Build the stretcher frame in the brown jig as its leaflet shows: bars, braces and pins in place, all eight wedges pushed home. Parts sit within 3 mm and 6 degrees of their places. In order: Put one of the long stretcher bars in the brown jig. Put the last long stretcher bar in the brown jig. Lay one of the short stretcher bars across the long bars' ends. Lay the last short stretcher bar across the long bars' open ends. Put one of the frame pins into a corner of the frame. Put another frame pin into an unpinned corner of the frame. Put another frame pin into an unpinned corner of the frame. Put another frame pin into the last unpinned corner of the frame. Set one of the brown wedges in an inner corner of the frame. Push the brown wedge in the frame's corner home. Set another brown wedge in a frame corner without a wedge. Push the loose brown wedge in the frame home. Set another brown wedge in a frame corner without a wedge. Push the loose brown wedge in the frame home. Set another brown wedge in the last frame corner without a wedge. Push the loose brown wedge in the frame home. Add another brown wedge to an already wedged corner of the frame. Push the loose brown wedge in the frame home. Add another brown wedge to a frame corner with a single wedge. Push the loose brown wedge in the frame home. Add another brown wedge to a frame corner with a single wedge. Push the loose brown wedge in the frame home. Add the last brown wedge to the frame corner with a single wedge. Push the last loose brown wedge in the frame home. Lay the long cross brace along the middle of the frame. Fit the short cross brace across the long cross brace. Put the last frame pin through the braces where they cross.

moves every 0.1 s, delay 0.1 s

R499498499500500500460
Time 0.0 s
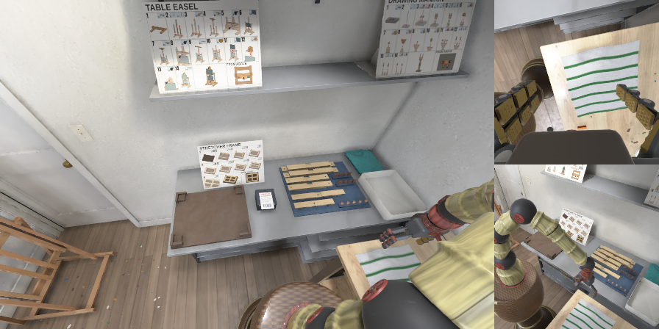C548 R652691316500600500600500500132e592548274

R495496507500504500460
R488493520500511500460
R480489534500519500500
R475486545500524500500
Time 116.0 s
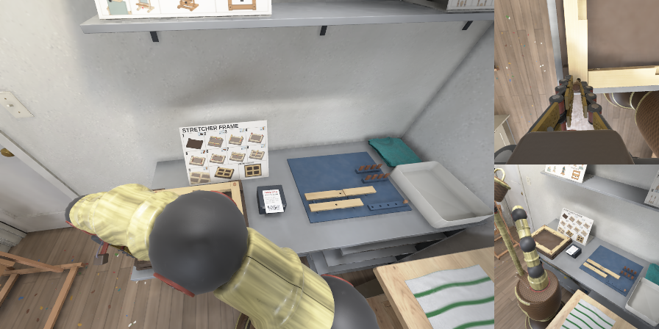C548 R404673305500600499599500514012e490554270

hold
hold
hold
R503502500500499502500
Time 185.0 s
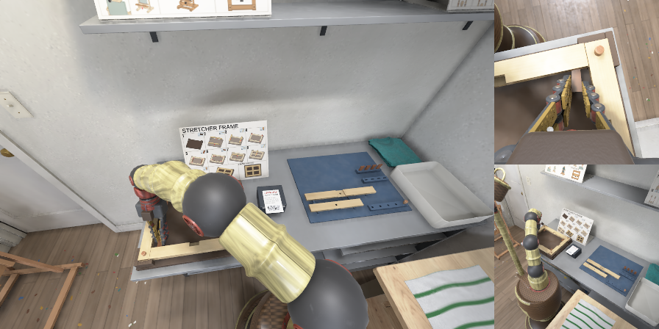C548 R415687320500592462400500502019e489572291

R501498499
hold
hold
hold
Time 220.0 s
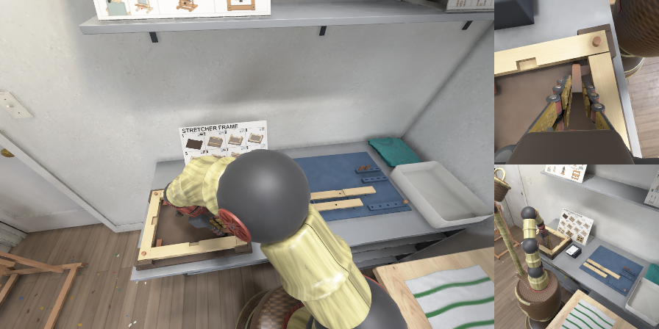C548 R475684328537593500499500400019e507547280

R504498499501499499500
R506499499500499499500
R507499499
R507500499
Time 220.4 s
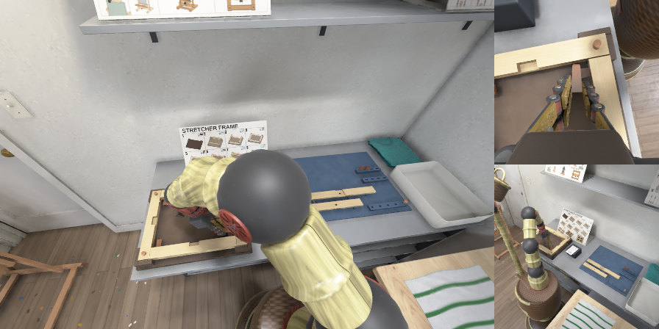C548 R476684328538592500500500400019e507547280

R506500499
R506499499
R507498499
R507498499
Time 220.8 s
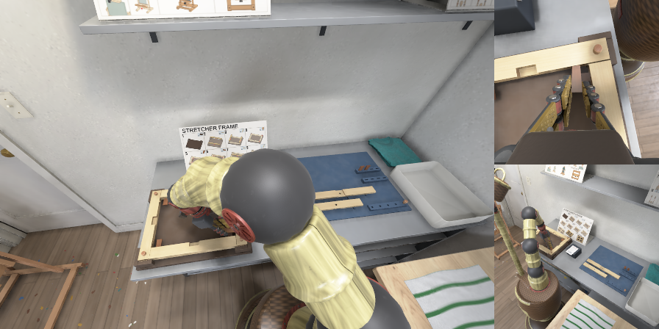C548 R478685328538592500500500400019e508547280

R506498499
hold
R501499499
hold
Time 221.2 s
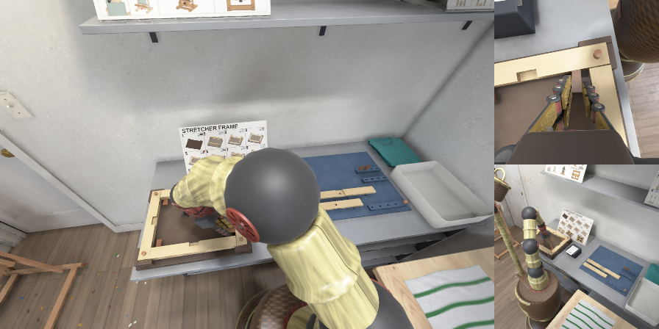C548 R480685328538592500500500400019e509546279

hold
R501498499501500500510
R501498499501500500507
R501498499500500500500
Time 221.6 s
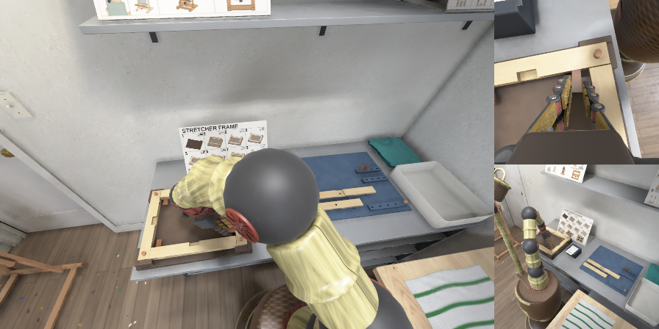C548 R480685328539592501500501400019e509546279

hold
hold
hold
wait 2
R497499500500500502500
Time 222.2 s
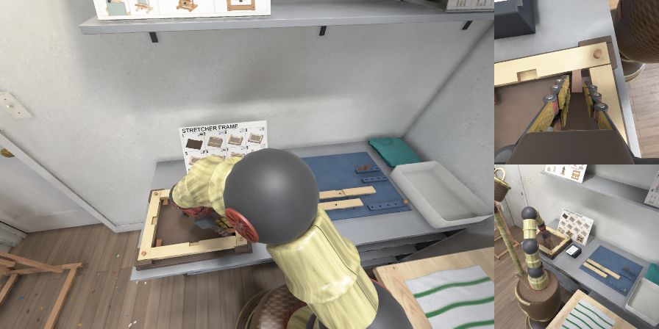C548 R480685328539592501500501400026e509546279

R491499501500499504500
R488499501500498509500
R490499499499497515500
R495500499498495519500
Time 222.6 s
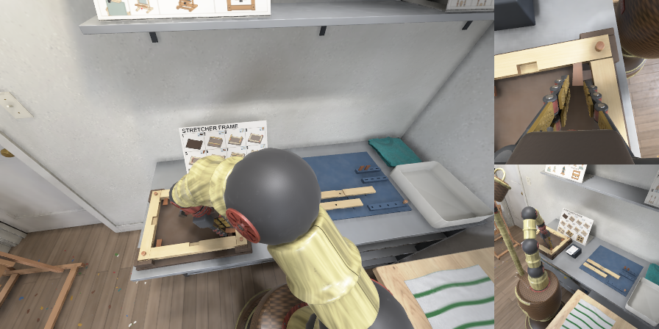C548 R477685329532595501501501400026e510546279

R497500502499494519500
R498500505499494516500
R500500508499493512500
R504500508499494508500
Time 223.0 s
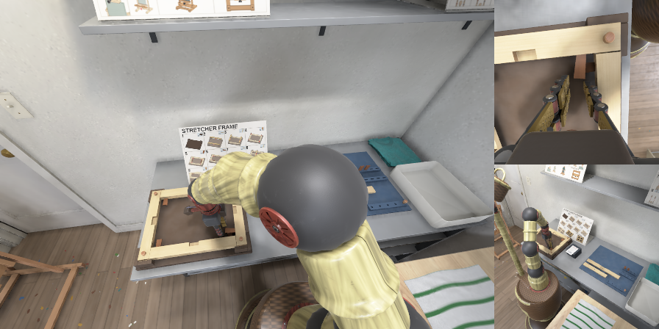C548 R474686330507600501510500400026e519542276

R508499504
R510497499
R509495497
R509496496
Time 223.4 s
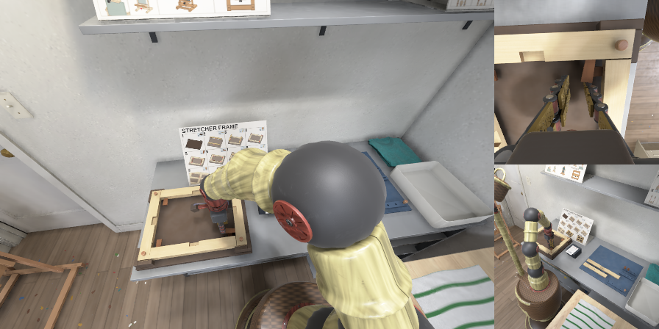C548 R476686332500600500515500401026e523541276

R507498495
R506499495
hold
hold
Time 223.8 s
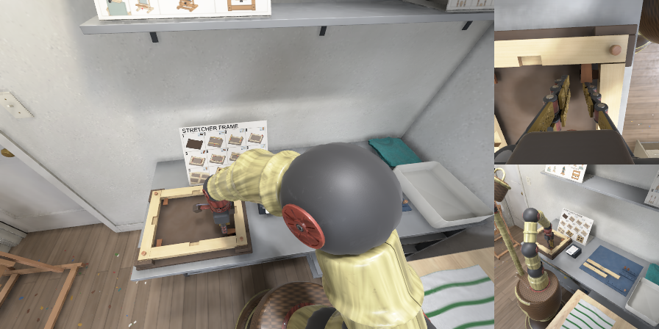C548 R478685331499600500514500401026e525540275

R505500498
hold
R502495499500499499497
R498485500
R497474501500500499500
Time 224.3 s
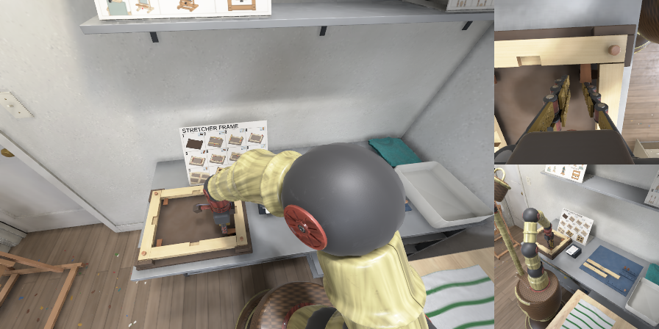C548 R478684330499600500515500401026e525540274

R499466501500501500500
R512465505499505502500
R531469512498512506500
R547473518498517509500
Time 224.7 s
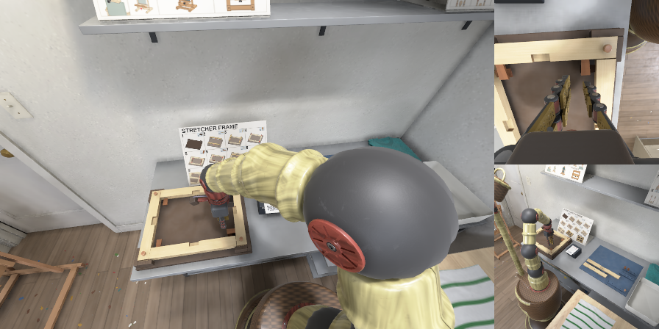C548 R481670333497600499509499400023e534535267

R555476520498520510500
R557479521499521511500
R557482522500521511500
R558485523500522510500
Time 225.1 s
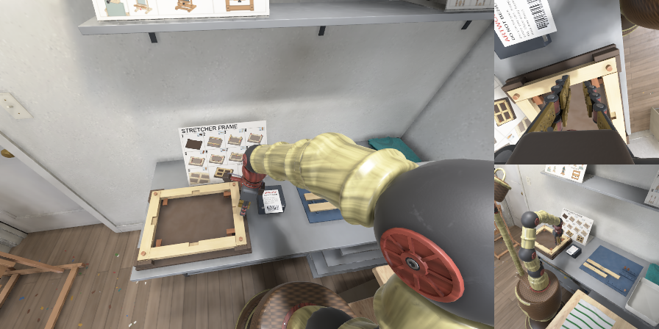C548 R504661342479598500480496402023e545533260

R560488523501522510500
R561492523502522510500
R561496523502521510500
R561499524503520510500
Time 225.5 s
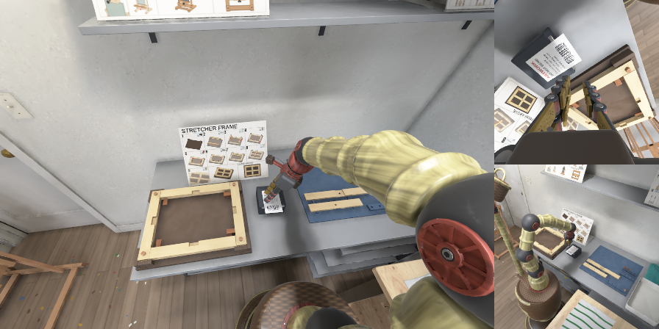C548 R529656352464593511450491414023e550533260

R561500524504520509500
R561499524505519508500
R561499523506518508500
R561500524508517508500
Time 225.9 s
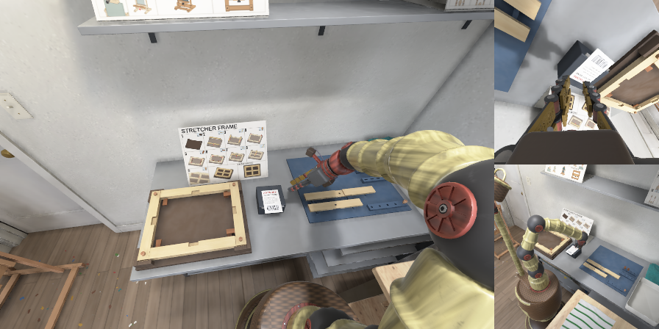C548 R552656362456586525432487428023e555534265

R561500524509516507500
R561500524509515505500
R561500524510514504500
R561499524511514504500
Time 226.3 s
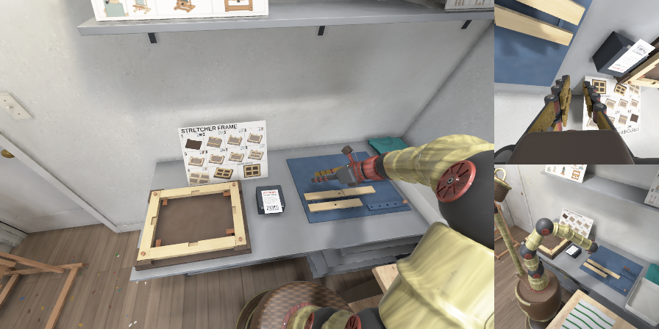C548 R578656372455576546418485444023e566538272

R561500524511513503500
R560500525512512502500
R560502525512512501500
R559506524511512500500
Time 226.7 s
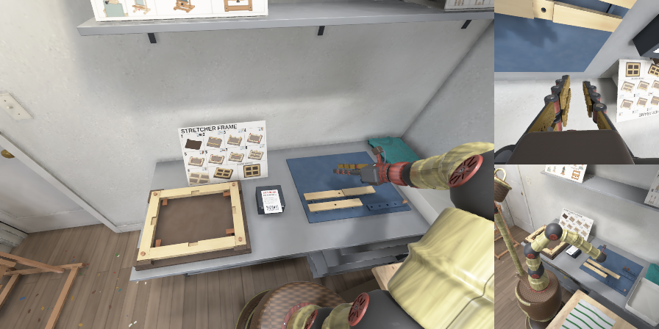C548 R608656385462563568409489459023e582547280

R558510524511511500500
R557516523511511499500
R556521522510510499500
R554525522510510499500
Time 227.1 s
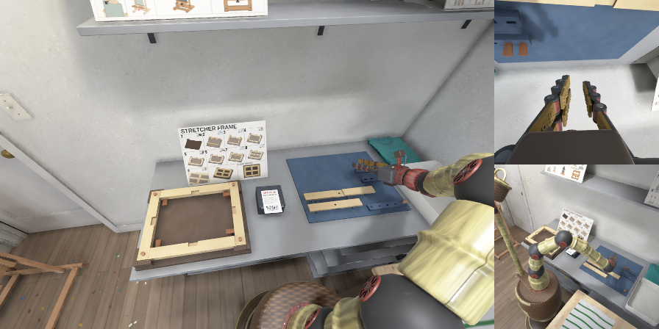C548 R634661395473551581404494472023e597559287

R552530521509510498500
R548533519508509498500
R542533517507508498500
R530532512506506498500
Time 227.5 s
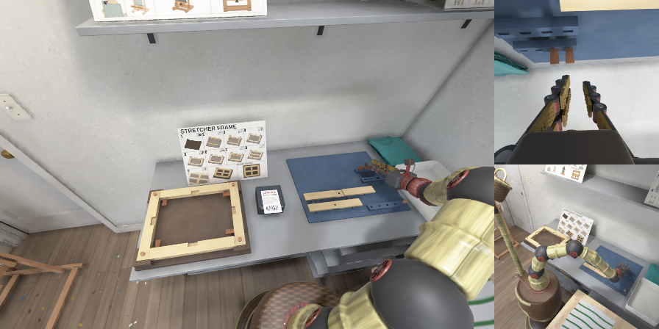C548 R657674404484541590401498483023e610576294

R514528506
R502519502501502499500
R497508500
R497502499500501500500
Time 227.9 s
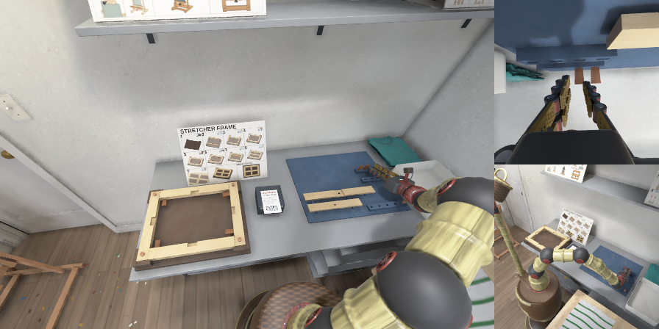C549 R663685406488537592401500487023e614584297

hold
R499499500
hold
hold
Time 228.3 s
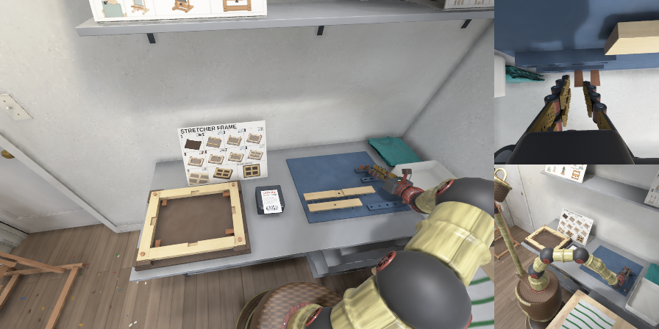C548 R663685406489537592401500488023e614584297

R497498500
hold
hold
hold
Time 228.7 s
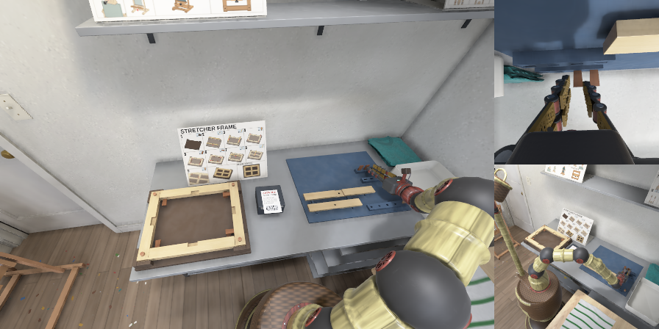C548 R663685407489538592401500488023e614584297

R498500504
R496502510
R496503512
R497502510
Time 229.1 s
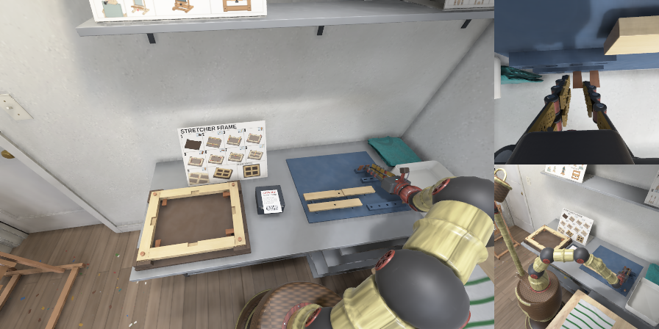C548 R662686409489538592401500488023e614585299

R498500505
hold
R499497499
hold
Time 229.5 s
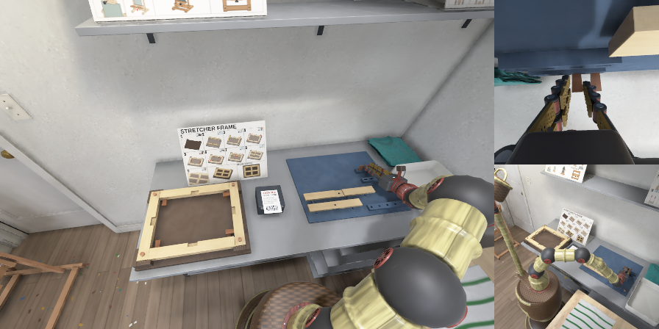C549 R661687412489538592401500488023e614586300

hold
hold
hold
R500498498
hold
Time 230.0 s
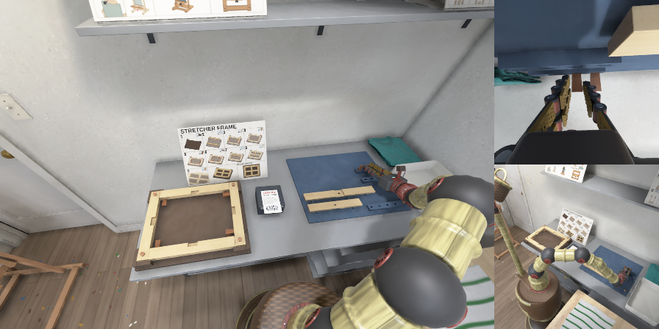C549 R662687412489538592401500488023e614586300

hold
hold
R499498499500500500477
hold
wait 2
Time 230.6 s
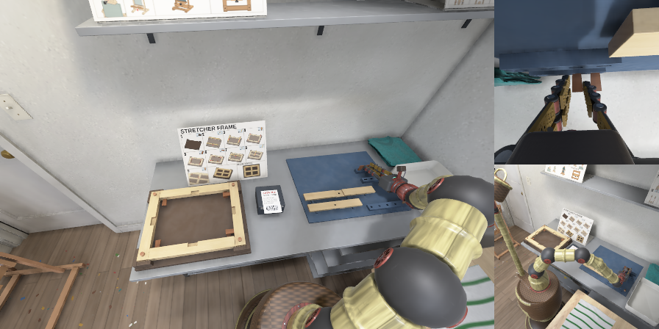C548 R662687412489538592401500488023e614586300

hold
hold
hold
hold
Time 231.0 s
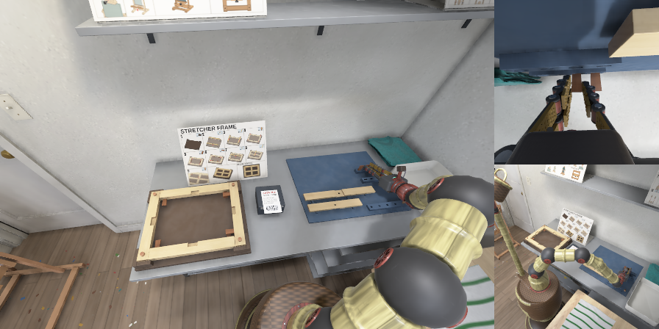C548 R662687412489538592401500488019e614586300

hold
hold
R499483499
R498468499
R497460498499499499500
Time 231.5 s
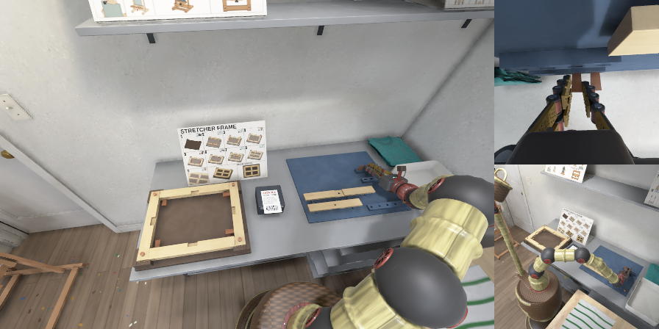C549 R661685412489537592401500488019e613585299

R492461497499498498500
R479465493498494495500
R464470487496491491500
R451475481495487487500
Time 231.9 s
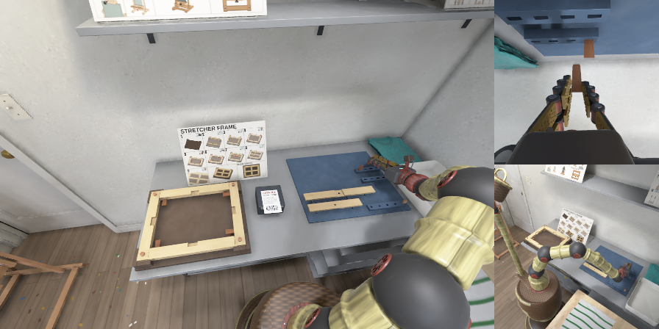C549 R655668409486541590402505483019e603569293

R441479478496483484500
R438483477498481483500
R438485477499480482500
R438488476499479482500
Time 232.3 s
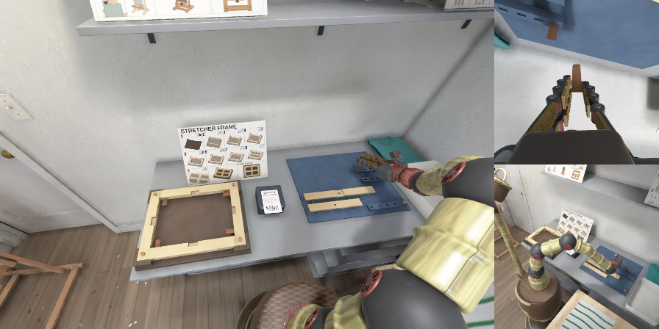C548 R634661402479548585410524464019e593559288

R437489476499479483500
R437491476500478483500
R437493476501476483500
R436495476501475483500
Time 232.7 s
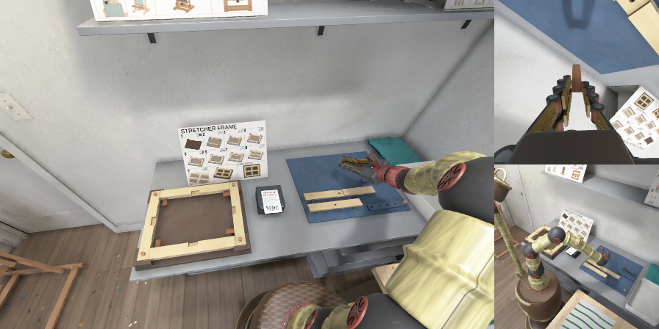C548 R608656392469556577434546440019e578549279

R436497476501474483500
R436498476502473484500
R437499475503472484500
R437499475505471485500
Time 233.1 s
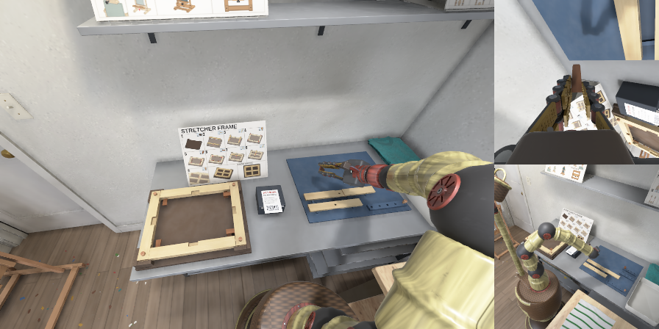C548 R581655382458564565474560424019e566544271

R437499475506470485500
R437499475506469485500
R437499475507468485500
R437499476508466486500
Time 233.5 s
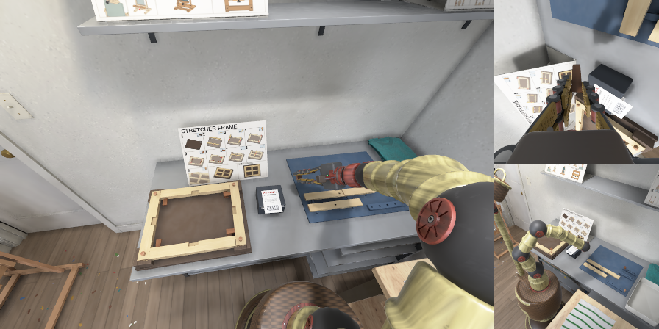C548 R551656370449571548528567431019e555541260

R437499475508465487500
R438499475509465488500
R439498476510464489500
R439498476511463490500
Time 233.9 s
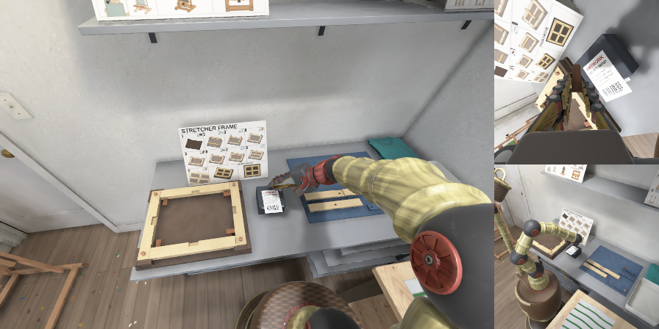C548 R527656361445577533565564459019e551540256

R440499476512463490500
R440499476512463491500
R441498476512463492500
R442500476512462494500
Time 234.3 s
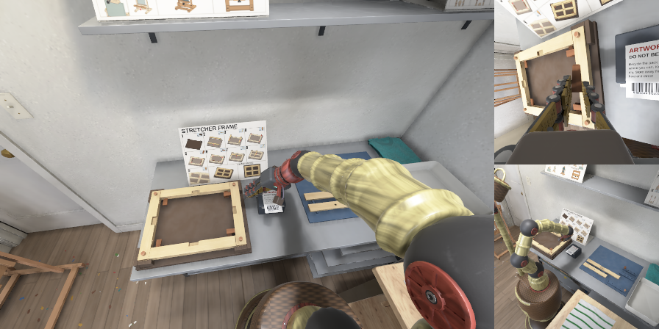C548 R501656351445582516584553512019e548540255

R441502476512462495500
R441504476512463495500
R441505476513463496500
R441508476512462497500
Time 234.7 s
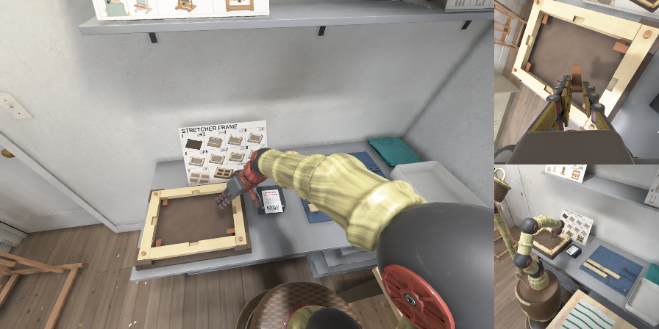C548 R472658340451587501563535569019e541542260

R440511476512462497500
R440514476512463497500
R441517476512465498500
R442519476511465499500
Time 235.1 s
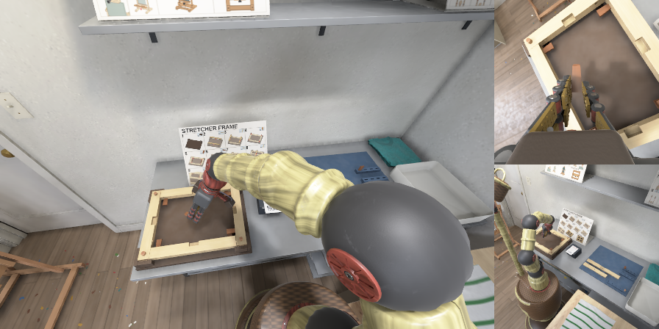C548 R446664330459591491518517597019e529546268

R445521477511467500500
R456525481509473501500
R469528486506481502500
R484527492503490502500
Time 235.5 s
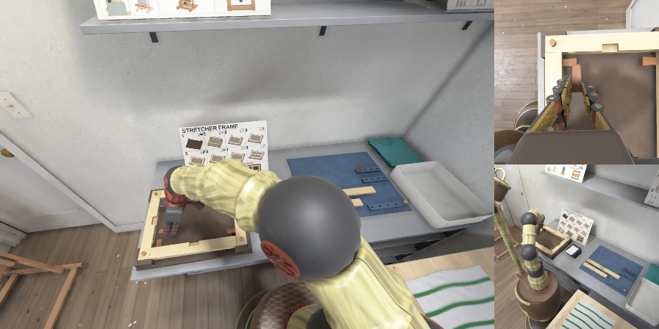C548 R427672322466593488478504597019e518551273

R495523497
R501513498501499501500
hold
hold
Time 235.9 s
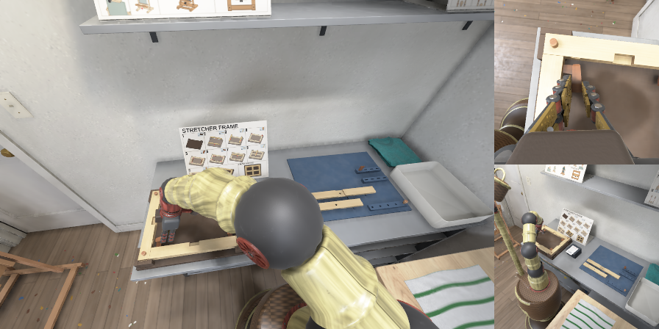C548 R423682321465593488469501595019e512556275

R500499499
hold
R499500499500499500500
R497501498500498501500
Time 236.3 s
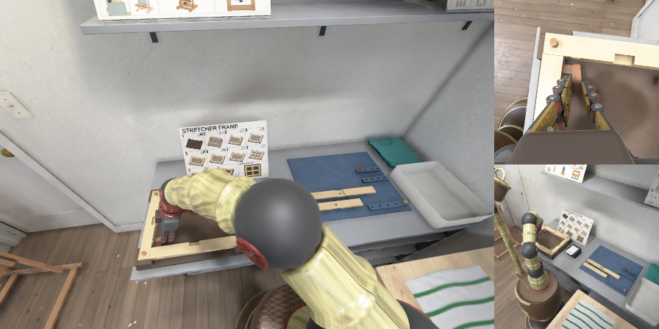C548 R423683321465593488469501595019e512556276

R496502497499498501500
R496501497
R496500498500499500500
R496499498
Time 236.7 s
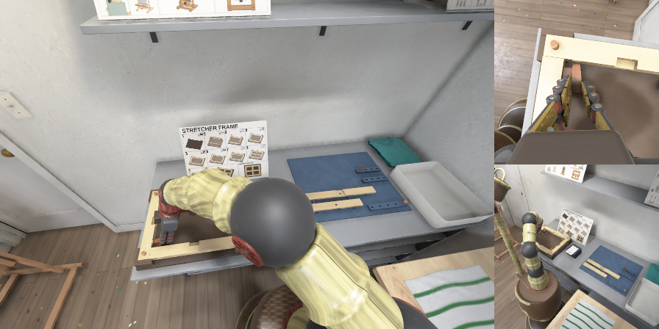C548 R421684320465593486467501594019e510557276

R496499497
R496499497
R501498499
hold
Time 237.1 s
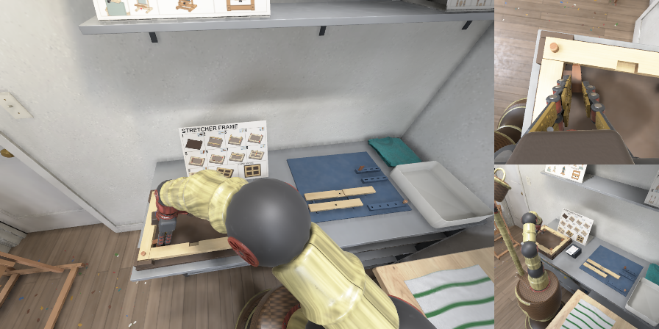C548 R419684319466593487466501594019e508557276

hold
hold
hold
hold
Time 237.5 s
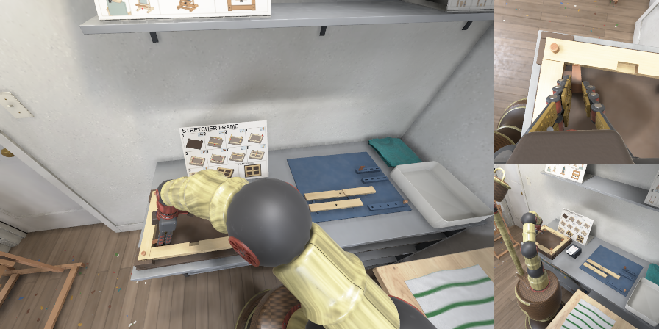C548 R420684320465593486466501594019e509557277

R504498500
R507498501
R508497501
R507497501
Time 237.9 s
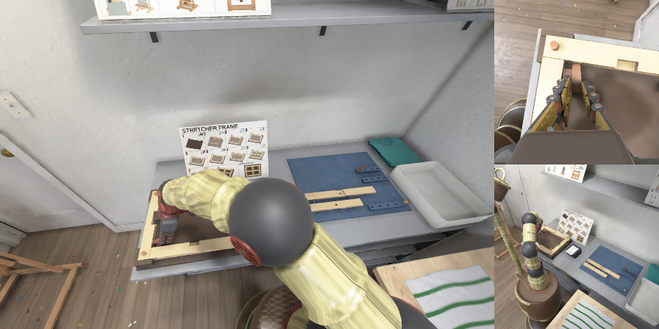C548 R421684320465593486466501594019e511557276

hold
hold
hold
hold
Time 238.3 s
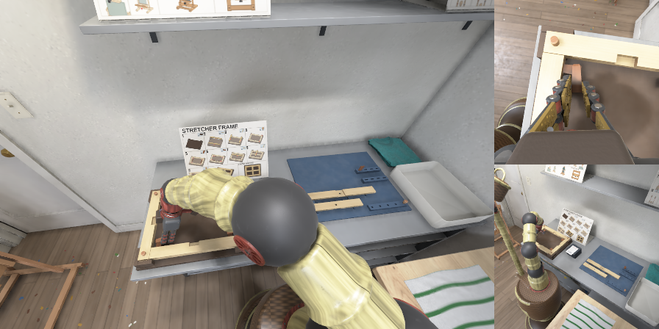C548 R422684320465593486466501594019e511557277

hold
R503498499
hold
hold
hold
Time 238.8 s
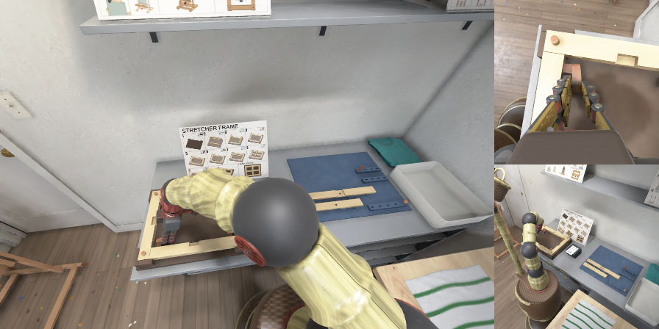C548 R423684320465593486466501594019e511557276

hold
R499498499
R497498498501500499500
R495498498502500498500
R495498498
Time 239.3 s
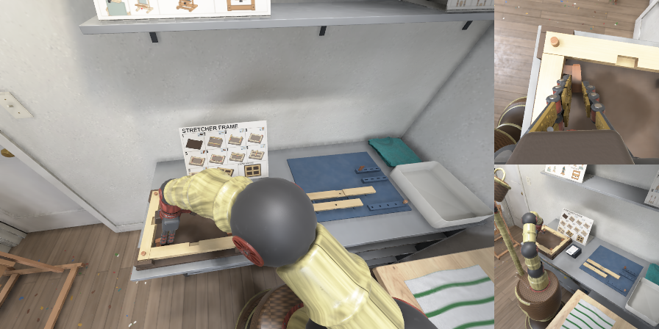C548 R421684320467593487466500594019e510557276

R495498498
R496499497
R496500497
R496499497
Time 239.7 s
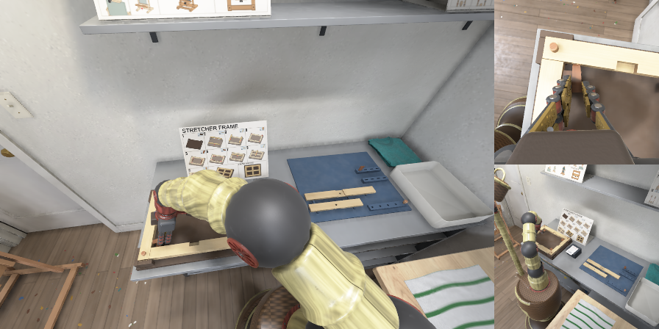C548 R419684319467594488466500594019e509557276

R496498497
R496498497
R497498498
hold
